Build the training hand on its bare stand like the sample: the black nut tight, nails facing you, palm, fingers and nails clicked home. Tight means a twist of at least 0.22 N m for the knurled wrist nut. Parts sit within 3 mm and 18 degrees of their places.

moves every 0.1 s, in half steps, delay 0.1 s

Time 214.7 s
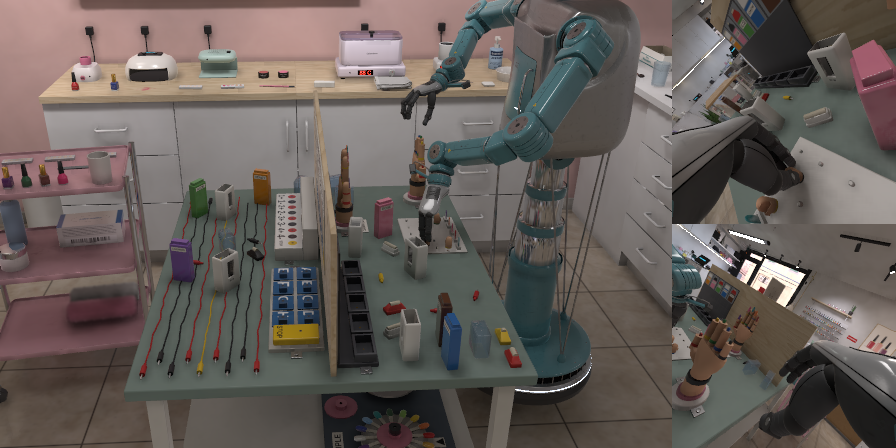C527 R568679794474589463418459461058t515510624i521583625m504583625e632615879 L562721671500600500533500595006t515466625i521446626m504444626e616642647

hold
L499492501
L499476504500502500500i500505499m500504499
L501458514500504500500
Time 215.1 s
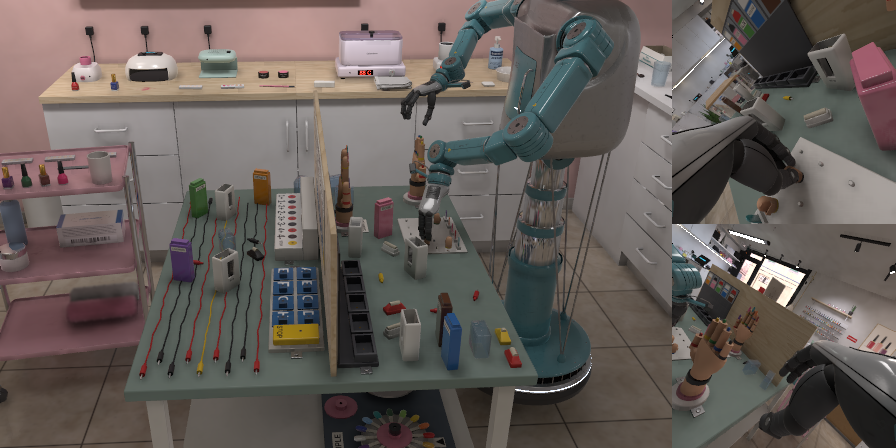C527 R568679794474589463418459461058t515510624i521583625m504583625e632615879 L562720671500600500533500594004t516463624i521445625m504444625e615642646

L502444531500510500500
L501434547500518500500e483476495
L501424562500526500500
L502422571500534500500
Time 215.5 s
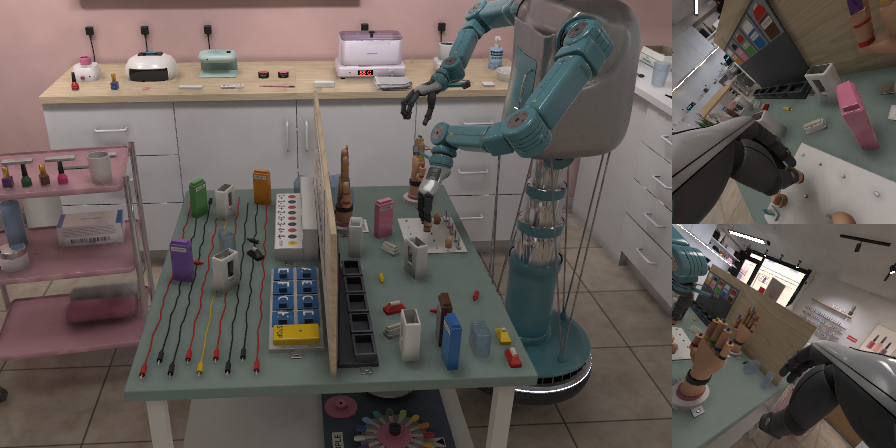C527 R568679794474589463418459461058t515510624i521583625m504583625e632614879 L563707679500600500542500591003t516463624i522446625m504445625e614639645

L502420576499538499500t500492498i499505498
L503420575499540499500t500491497m501504498
L502420576501544499500t500490497i499506497e467472513
L500422575501546499500e467468513
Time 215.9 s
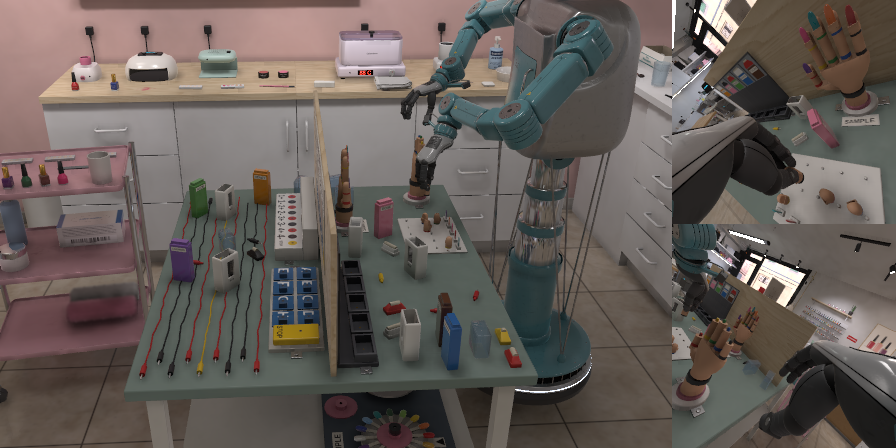C527 R568679794474589463418459461058t515510624i521583625m504583625e632614879 L563690694500600499565501576003t516463624i521446625m504445625e609634647

L500422575500548500500t500492497i499505498e466466518
L502422576500548500500t500494498i500503499e466466521
L503422578501548499500e465466525
L502428582501548499500m500503499e464468532
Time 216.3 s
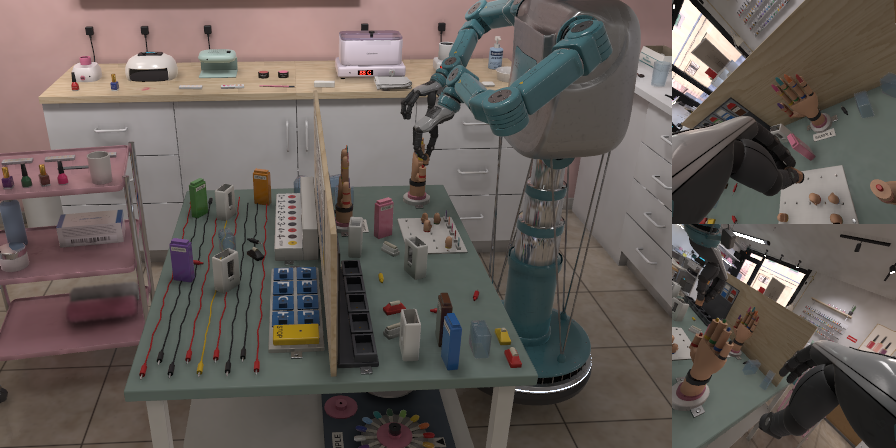C527 R568679794474589463418459461058t515510624i521583625m504583625e632614879 L564674710500600499587501549003t516464624i521446625m504445625e601627650

L501438589500548500500e463470542
L502454598500546500500e463476550
L502472603501544499500e467484562
L502488606501540499500e470492567
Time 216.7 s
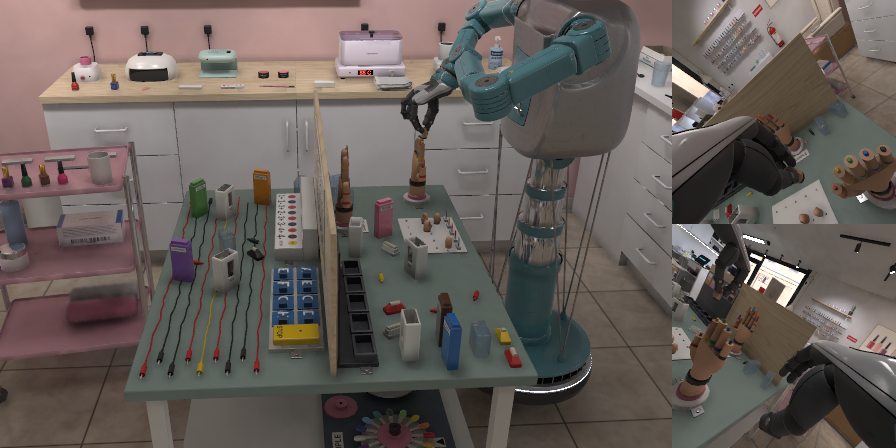C527 R568679794474589463418459461058t515510624i521583625m504583625e632614879 L564662732500600499599500513003t516464624i522446625m504445626e592621662

L502500609501536501500e476498572
L502512600501532501500t500492498i499504498m500504498e483504568
L502526585501526501500t500491498i499505498e491510559
L502536558500518500500t501490497i499506498m500505498
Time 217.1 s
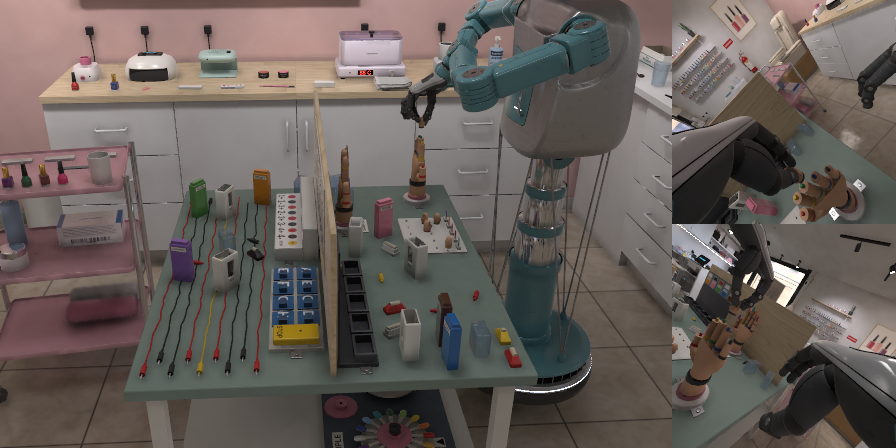C527 R568679794474589463418459461058t515510624i521583625m504583625e632614879 L565663751500600500600500492003t515463624i521446625m504445625e588620674

L502540531501510499500
L501532511503506500500t500492497i500505498m501504498
L499516501t500494498i500504498
hold
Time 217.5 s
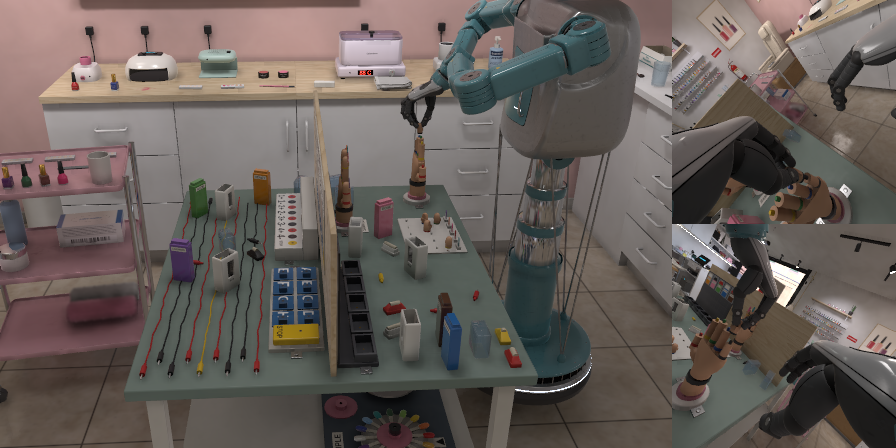C527 R568679794474589463418459461058t515510624i521583625m504583625e632614879 L565670757500600500599500485003t516463624i521446625m504445625e589624679

hold
hold
L500502500499502501500
L499504501497506500500
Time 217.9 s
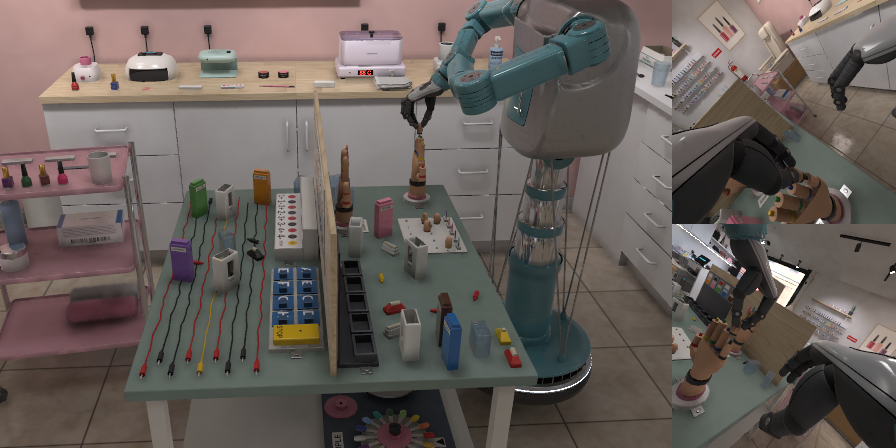C527 R568679794474589463418459461058t515510624i521583625m504583625e632614879 L565670757500600500599500485003t516464624i521446624m504445625e589624679

L499508504497512500500
L499512504496514502500
L497514503496514502500
L497512503497512503500
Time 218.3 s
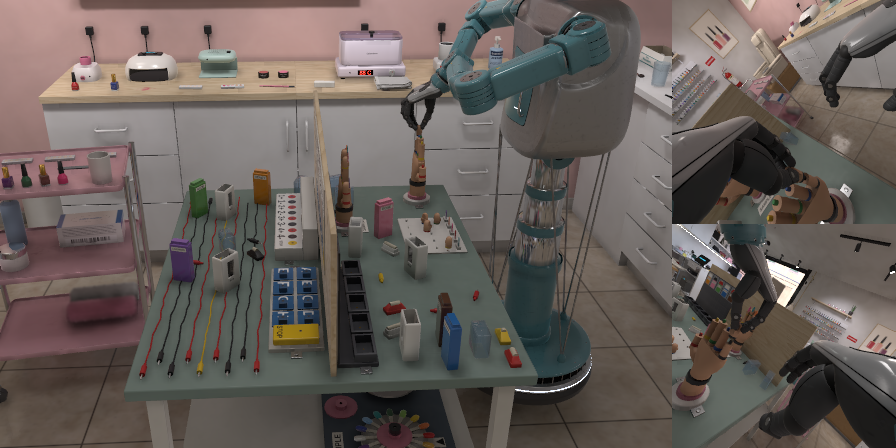C527 R568679794474589463418459461058t515510624i521583625m504583625e632614879 L565672757499600498597501477003t516464624i521446624m504445625e589624679

L499510501499508501500
L500510500
L500506500500502500500
hold
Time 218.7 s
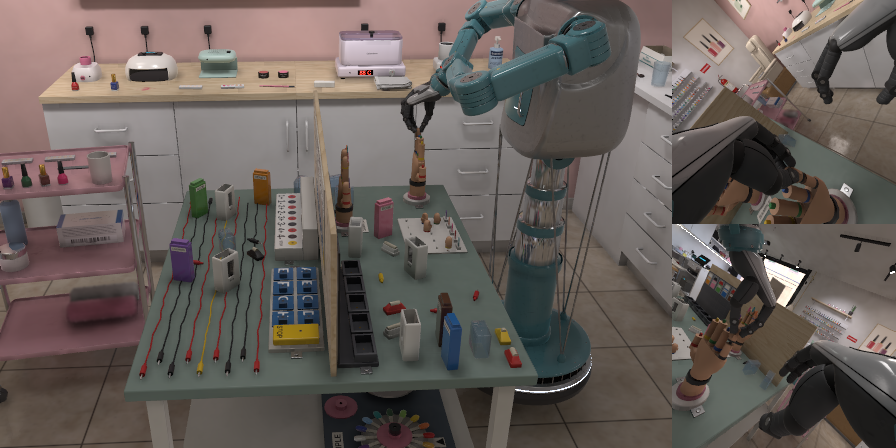C527 R568679794474589463418459461058t515510624i521583625m504583625e632614879 L564674758498600497596501472003t516464624i521446624m504445625e589624678

hold
L500506500t500490497i499506499m500505498
L500510500t500489496i499506498
L501514499t500488496i499507497m500506497
L501518499t501486495i499508496
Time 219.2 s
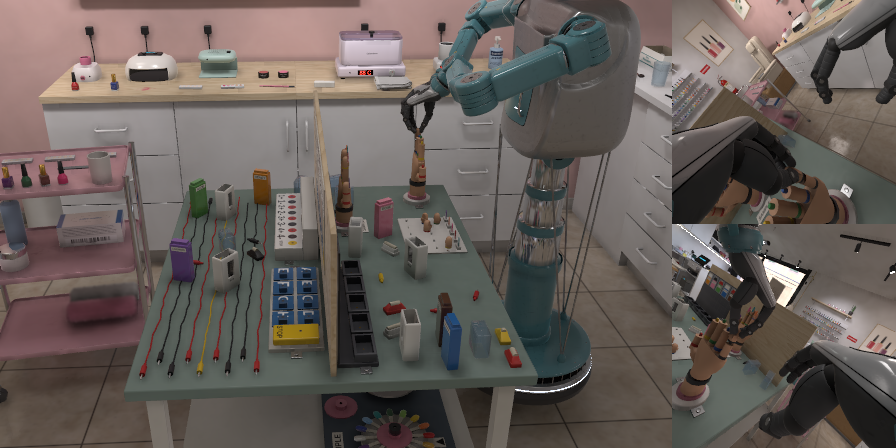C527 R568679794474589463418459461058t515510624i521583625m504583625e632614879 L564675758497600497596502471003t515463624i521447625m504445625e589625678

L501524496t502484495i499508497m501507497
L501528496t502483494i499509497
L502530494
L503528497i500509496m500506497
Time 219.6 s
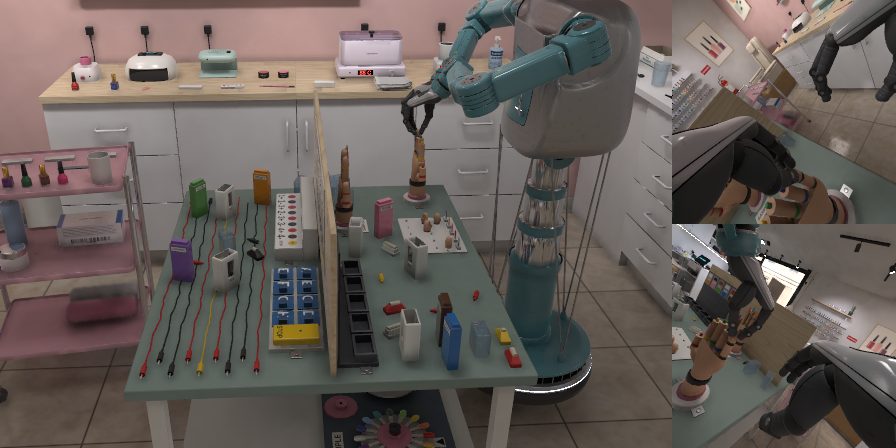C527 R568679794474589463418459461058t515510624i521583625m504583625e632614879 L564677758497600497596502471002t516463624i520447625m504446625e590626678

hold
L502528494
hold
hold
L500516497t501491497i499504498m500503499e499498501
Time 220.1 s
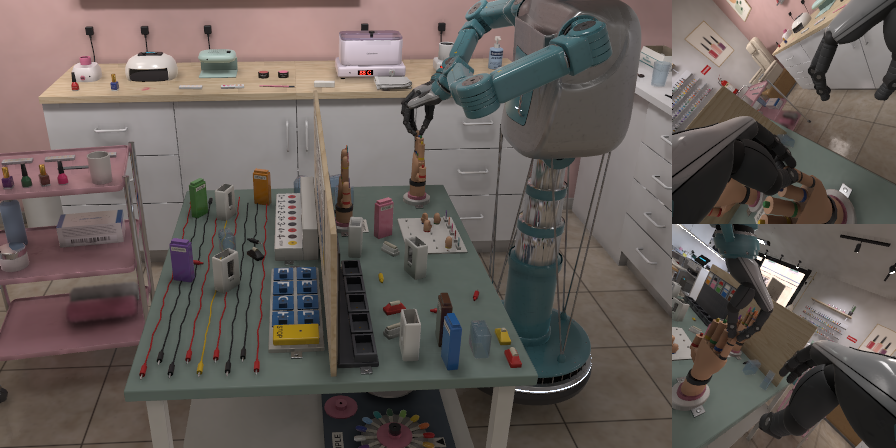C527 R568679794474589463418459461058t515510624i521583625m504583625e632615879 L565677758497600498596502471001t515463624i522448624m504445625e590626678

L499508499t500501500i499500500m500501500
L499506499i500499500m500499500
L500502497t500501500i500499500m500498500
L500488497t500502500i501498500m500497500
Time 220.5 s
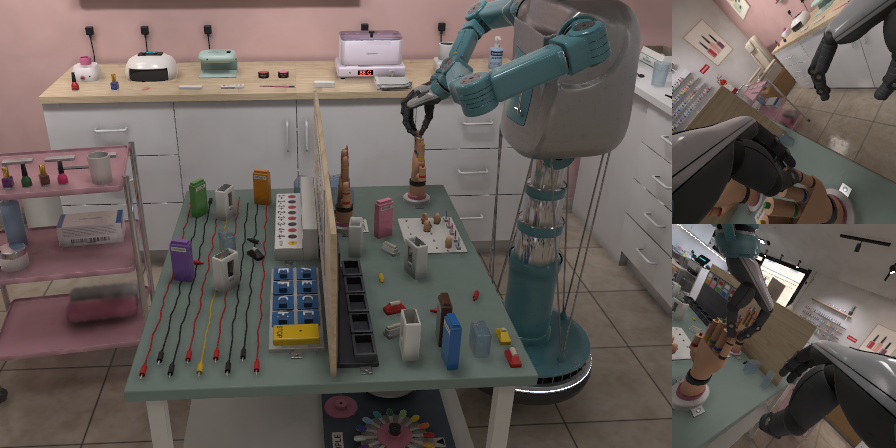C527 R568679794474589463418459461058t515510624i521583625m504583625e632615879 L564677758498600497596501471004t515464624i521446624m504444625e589625678

L501472493t500503500i500497500m500497500
L503458476500496500500t500508500i500490500m500491500
L508454451500490500500
L512466426500480500500i500493501
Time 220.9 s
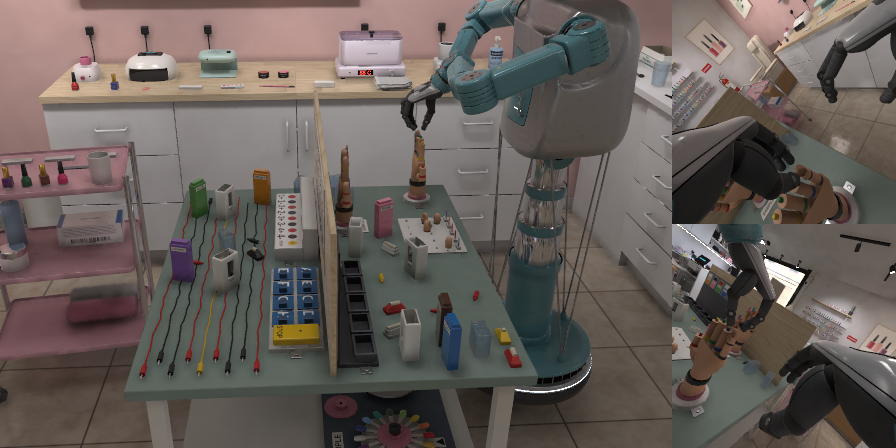C527 R568679794474589463418459461058t515510624i521583625m504583625e632614879 L565671754498600497596501473017t515470624i522439624m503437625e589623676

L515480404500470500500i500497501e516490434
L518492395499462499500e521496431
L517500393499456499500e527502433
L518514395500452497500e533512438
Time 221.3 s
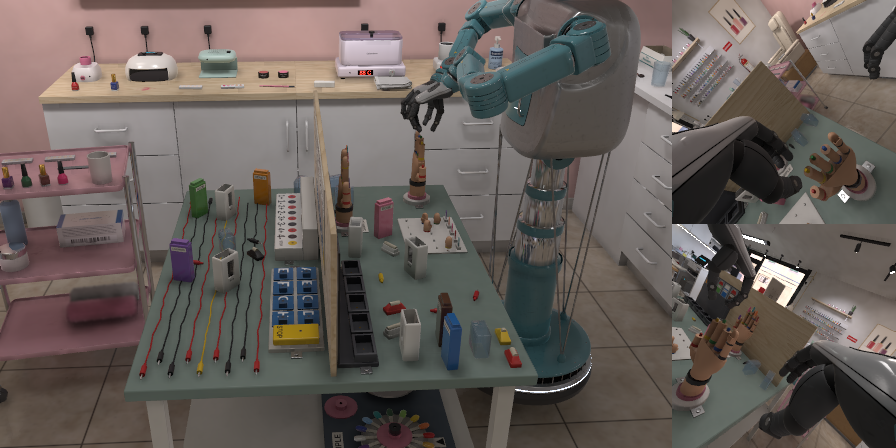C527 R568679794474589463418459461058t515510624i521583625m504583625e632614879 L568666735499600497600501495024t515473624i522434625m503434625e592621663

L519528397500448500500e538520445
L517546403500446500500e540528455
L516558410499444499500e540532464
L516566415499442499500e541536469
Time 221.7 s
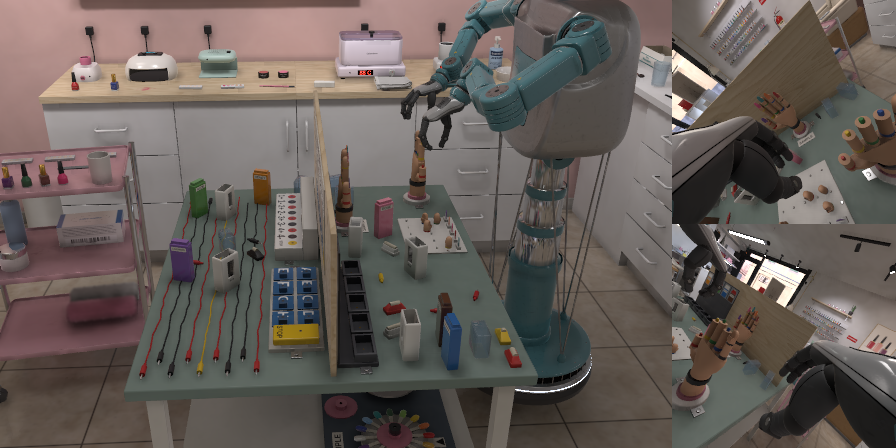C527 R568679794474589463418459461058t515510624i521583625m504583625e632614879 L572673714500600497595501532024t515473624i522434625m503434625e600625651

L516570418500442500500e542536473
L515574420500444500500e542534473
L513572418499446501500e542528476
L513572418499446501500e541524478
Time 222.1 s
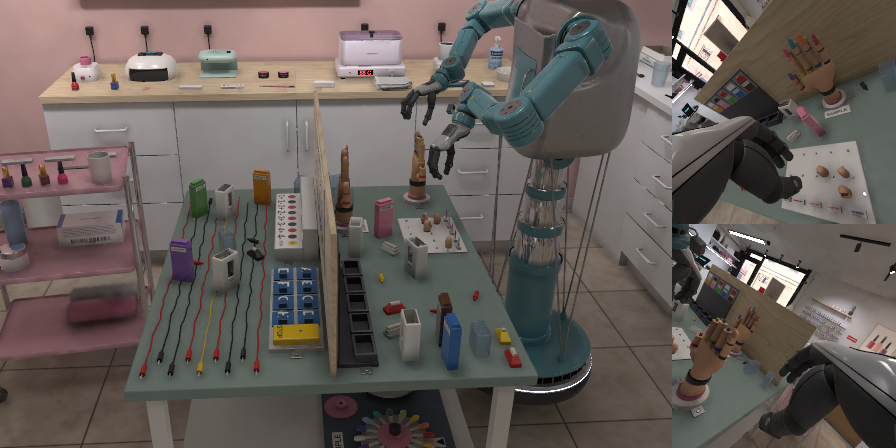C527 R568679794474589463418459461058t515510624i521583625m504583625e632615879 L575688696502600498574500568024t515473624i522434626m503434625e608632645

L514572421501448501500
L515572423501454501500
L515570423500458500500
L513564428499466501500
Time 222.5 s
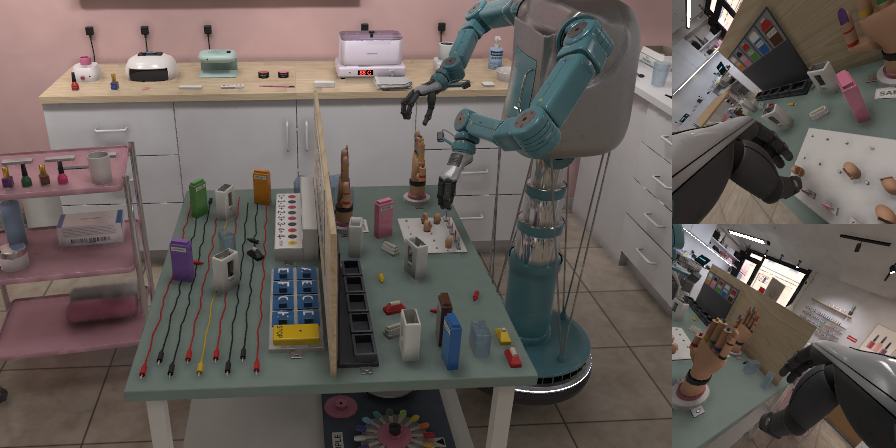C527 R568679794474589463418459461058t515510624i521583625m504583625e632614879 L578703680501600499545500589024t515473624i522434626m503434625e617637640

L512554438499474501500
L510542453500482500500e516500488
L506530466500488500500
L502516483
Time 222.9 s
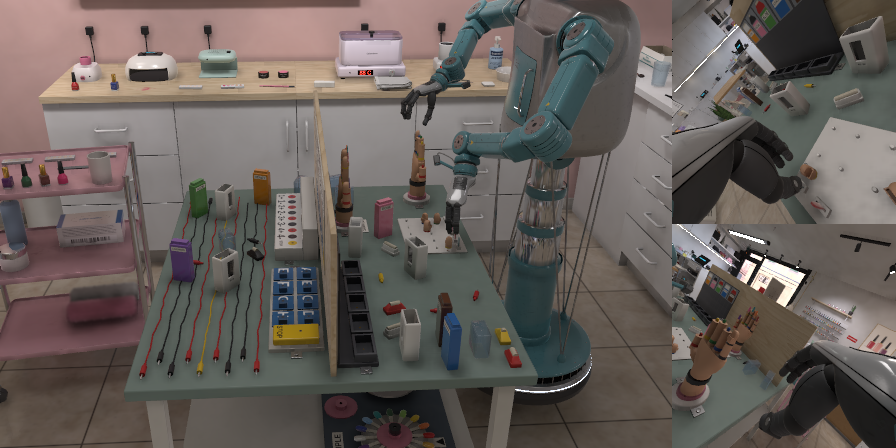C527 R568679794474589463418459461058t515510624i521583625m504583625e632614879 L580714668502600499529501596024t515473624i522434626m503434625e623638637

L500506494500498500500
L500500500
hold
hold
L493506505501498501500
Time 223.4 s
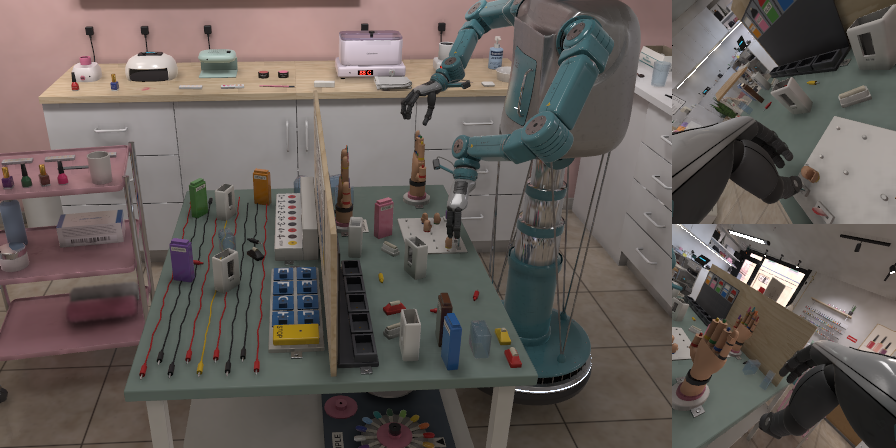C527 R568679794474589463418459461058t515510624i521583625m504583625e632614879 L580715666501600499527501596024t515473624i522434626m503434625e624638636

L485514511501496501500
L485520511500496503500
L489522509500498503500
L495520503
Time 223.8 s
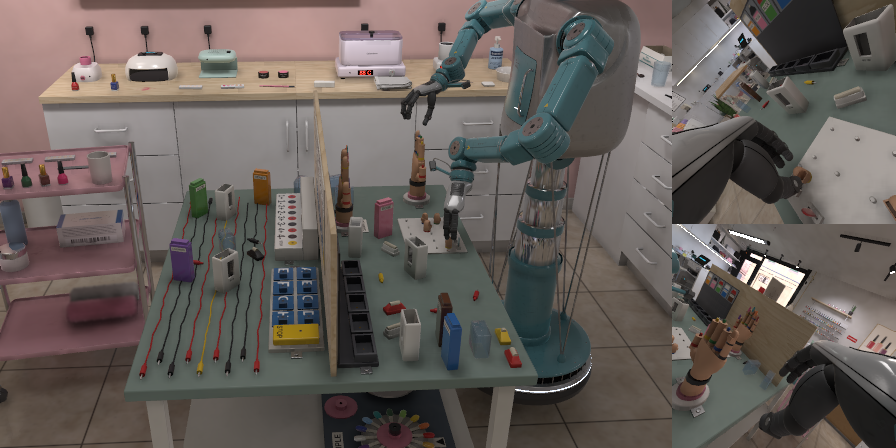C527 R568679794474589463418459461058t515510624i521583625m504583625e632614879 L578717668500600500525500597024t515473624i522434626m503434625e622640639

L497516500
L500508500
hold
L500500500
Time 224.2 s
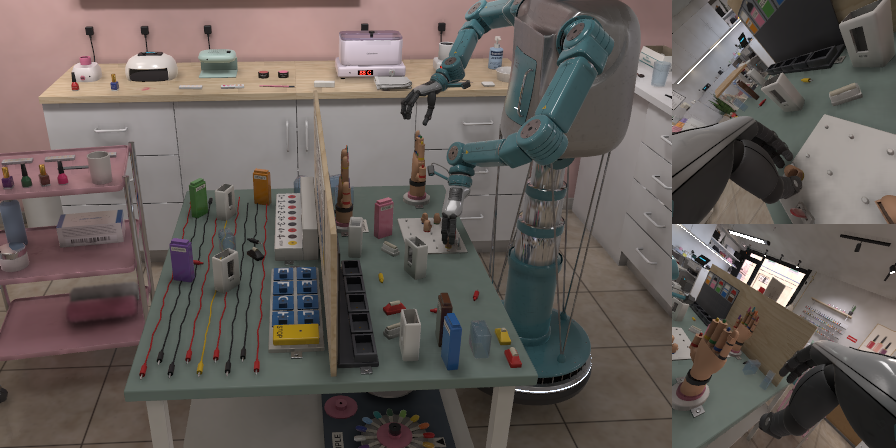C527 R568679794474589463418459461058t515510624i521583625m504583625e632614879 L577721668500600500525500597024t515473624i522434626m503434625e622642640

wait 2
Lt500496501i499505500m501504501
hold
Lt500495500i500506500m500505500
Lt500494500i500506500m500506500
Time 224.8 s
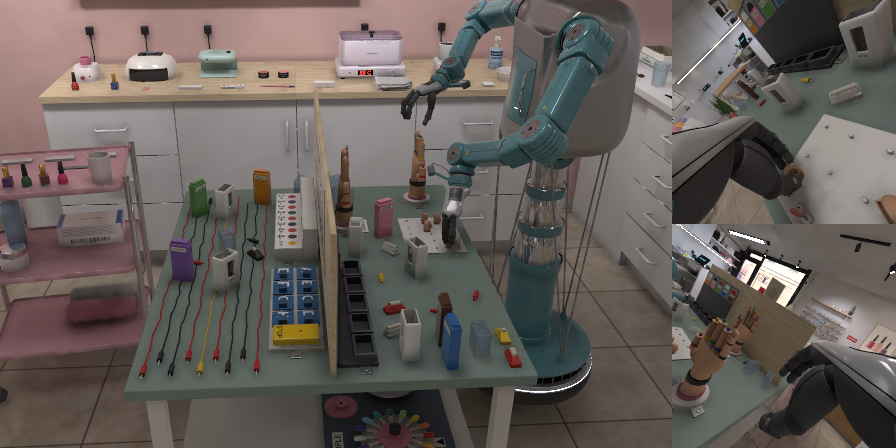C527 R568679794474589463418459461058t515510624i521583625m504583625e632614879 L577721668500600500525500597017t515470625i521438626m504437626e622642640

Lt500495500i500506500m500506500
Lt500495500i500506500m500506500
Lt500499500i500505500m500506500
Lt500496499i500503499m500501499
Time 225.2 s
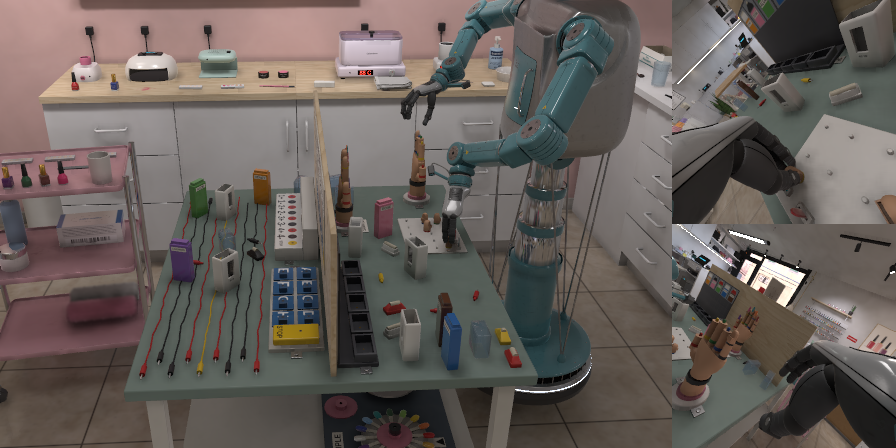C527 R568679794474589463418459461058t515510624i521583625m504583625e632614879 L577721668500600500525500597007t515466625i521444626m504444626e622642640

Lt500491497i500504498m500501498
Lt501486496i499506497m500502498
L500492503t501487496i499507497m500504498
L500478506i499508497m500505498
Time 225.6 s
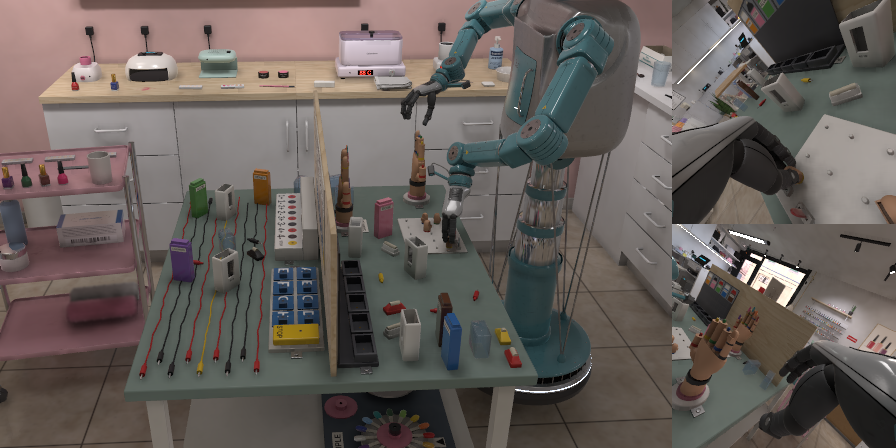C527 R568679794474589463418459461058t515510624i521583625m504583625e632615879 L577721668500600500525500597005t515464624i521445626m504443626e622642640

L495462517500504500500
L494450534500514500500m501505498
L491444556500528500500e476484506
L487440572500540500500e469482510
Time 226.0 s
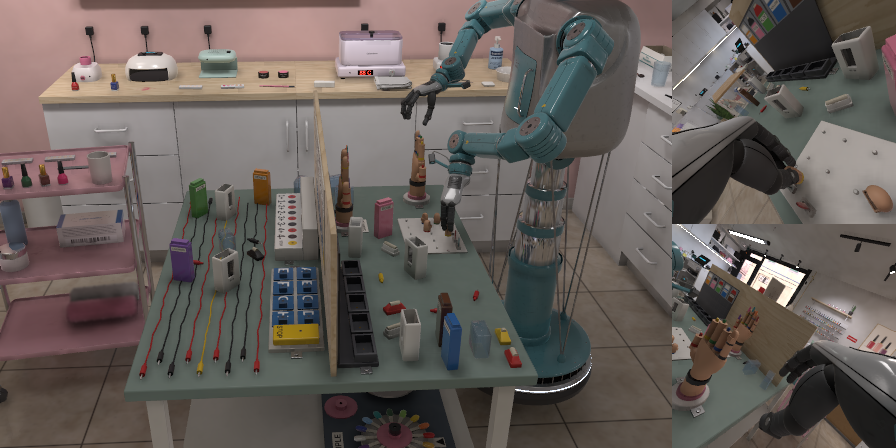C527 R568679794474589463418459461058t515510624i521583625m504583625e632614879 L576712674499600500531500595005t515464624i521445626m504444625e621640640

L484438582501550499500e465484515
L485438586501558499500e465482515
L485438586500562500500e465478515
L484438587500566500500e464474516
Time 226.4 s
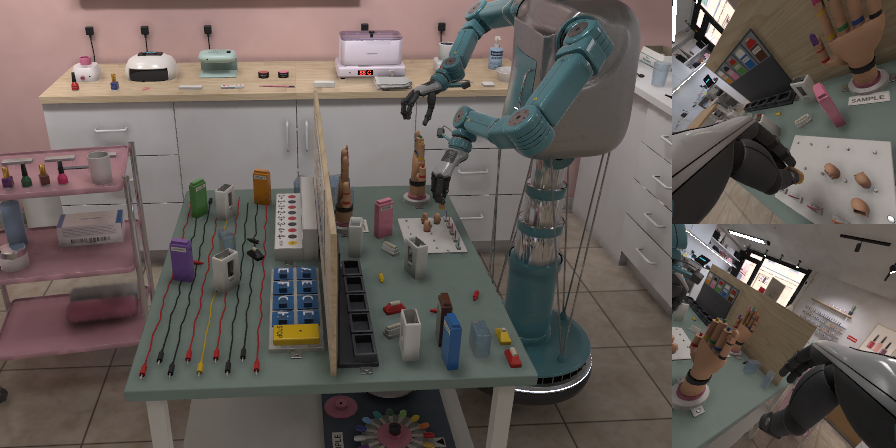C527 R568679794474589463418459461058t515510624i521583625m504583625e632615879 L573699690500600500564500577005t515464624i521445626m504443626e614637642

L484438587500570500500e464470514
L484438587500570500500e463466512
L485438586501568499500
L485438586501566499500
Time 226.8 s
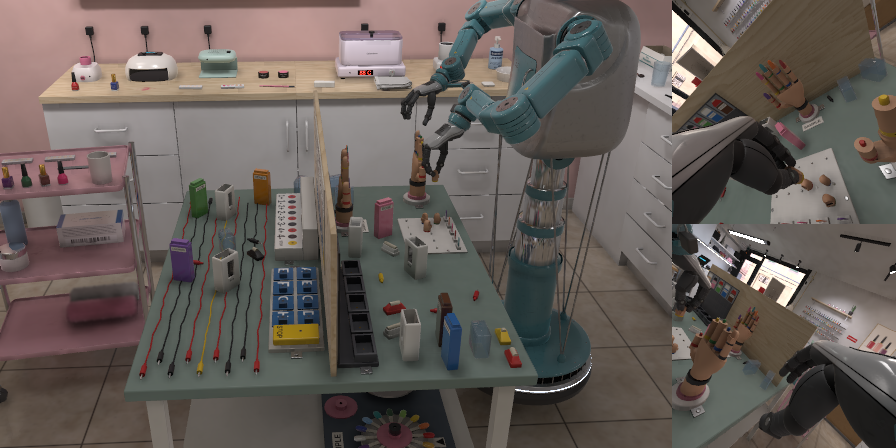C527 R568679794474589463418459461058t515510624i521583625m504583625e632615879 L570686709500600500593501537005t515464624i521445626m504443626e607631646

L484438585500564500500
L483438586500558500500e462460528
L485442580501548499500e462460533
L487450572501538499500e467468535
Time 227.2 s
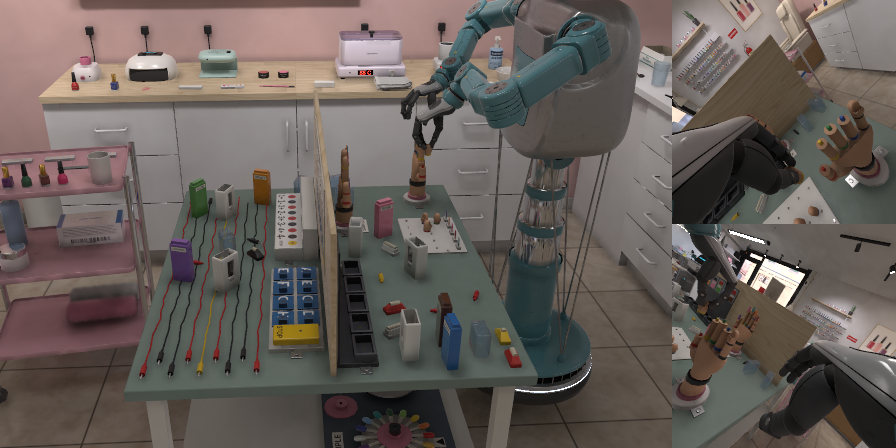C527 R568679794474589463418459461058t515510624i521583625m504583625e632614879 L567673727500600500600500494005t515464624i521445626m504443626e599623651

L491464559501528501500e474480533
L492478546501516501500
L495490527500508500500
L498496511
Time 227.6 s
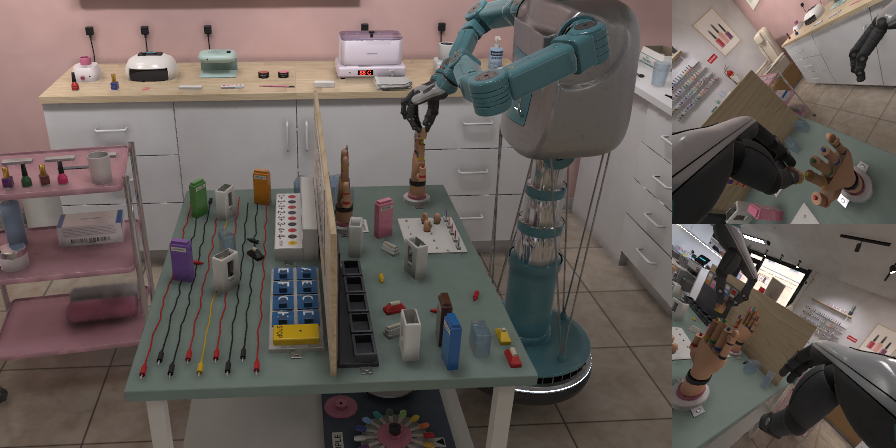C527 R568679794474589463418459461058t515510624i521583625m504583625e632615879 L565667738500600500597500477005t515464624i521445626m504443626e593618658

L500500503
hold
hold
hold
L501508501500500503500
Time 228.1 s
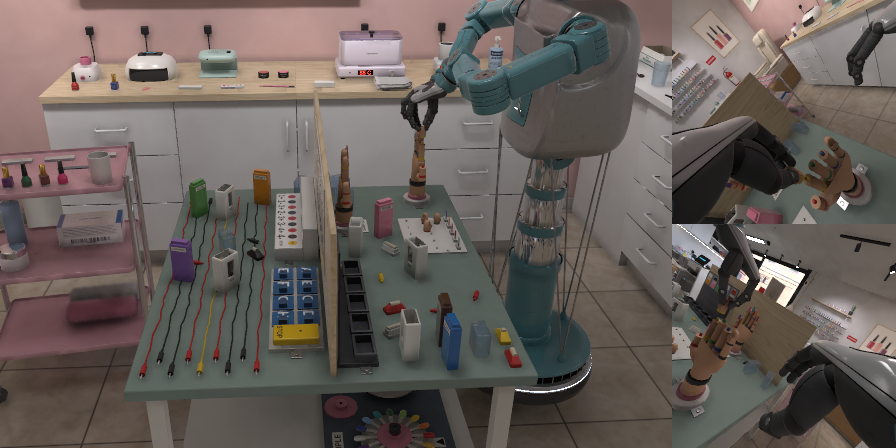C527 R568679794474589463418459461058t515510624i521583625m504583625e632615879 L565666739500600500597500476005t515464624i521445626m504443626e592618659

L503514503500500506500
L503518505500500506500
L503516505500500506500
L503512503
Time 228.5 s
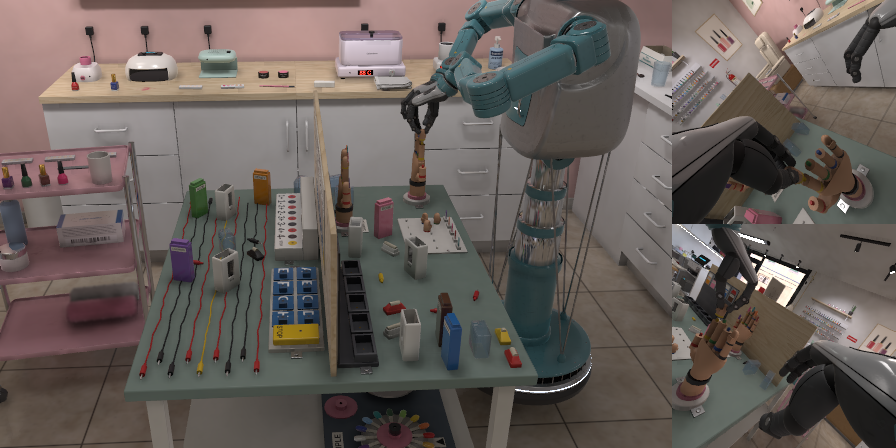C527 R568679794474589463418459461058t515510624i521583625m504583625e632615879 L565669740497600500597503476005t515464624i521445626m504443626e593620660

L501508501
L500506500
hold
hold
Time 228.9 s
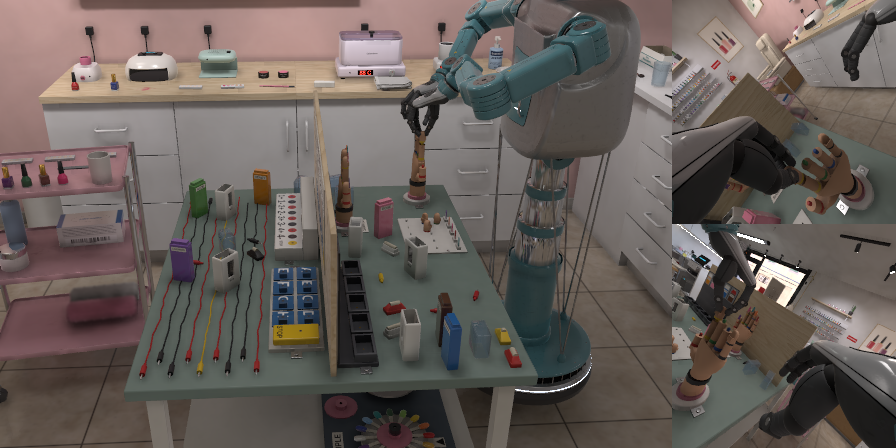C527 R568679794474589463418459461058t515510624i521583625m504583625e632615879 L566671740495600500597504476005t515464624i521445626m504443626e593621660

hold
L499504499t502484494i499511496m500507497
L500508500t502482493i499512495
L501514499
L501518499m501507497
